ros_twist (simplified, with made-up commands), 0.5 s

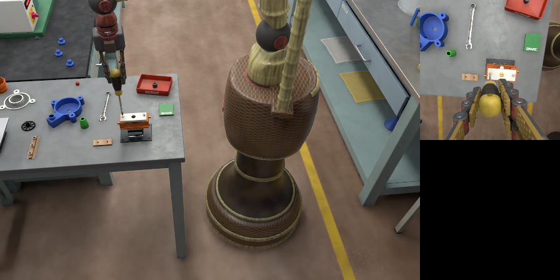R 557 276 1128, 2 0 -100, -95 -33 -2, 31. Base. Camera 140 1290 1974, 6 -67 -74, -99 -11 2

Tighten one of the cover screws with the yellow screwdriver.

twist: {linear: {x: 0.007, y: 0.009, z: -0.025}, angular: {x: -0.02, y: -0.02, z: 1.91}}
gripper: {position: 0.000}
cmd_vel: {linear: {x: 0.000, y: 0.000}, angular: {z: 0.000}}
